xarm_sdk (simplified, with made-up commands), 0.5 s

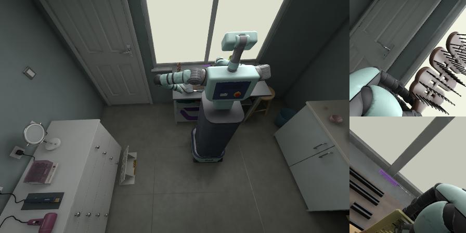R 555 -55 940, 9 2 -100, 98 -16 9, 0, tips 13 33 104, 18 44 105, 4 46 105. L 400 356 1014, 92 -39 -2, -39 -91 -12, 3, tips 11 -28 104, 17 -45 105, 1 -43 104. Base. Camera -808 372 1996, 57 2 -82, -1 -100 -4
right.set_servo_cartesian([555.0, -55.2, 940.1, 175.1, -1.8, 80.9])
right.set_gripper_position(0)
right.move_thumb(12.5, 33.4, 104.4)
right.move_index(17.9, 44.4, 105.4)
right.move_middle(4.1, 45.6, 105.0)
left.set_servo_cartesian([400.0, 355.9, 1014.3, -100.9, -83.2, -102.0])
left.set_gripper_position(29)
left.move_thumb(11.3, -28.3, 104.4)
left.move_index(17.3, -44.7, 104.8)
left.move_middle(1.3, -42.6, 104.5)
base.move(0.0, 0.0, 0.0)

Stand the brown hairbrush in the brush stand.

right.set_servo_cartesian([555.2, -55.4, 940.2, 175.1, -1.8, 80.9])
right.set_gripper_position(63)
right.move_thumb(12.4, 29.5, 104.7)
right.move_index(18.1, 48.3, 105.7)
right.move_middle(4.1, 49.6, 105.3)
left.set_servo_cartesian([420.6, 303.2, 1020.2, -86.9, -79.9, -129.7])
left.set_gripper_position(0)
left.move_thumb(10.5, -47.9, 97.2)
left.move_index(17.3, -37.7, 101.6)
left.move_middle(4.1, -33.2, 99.2)
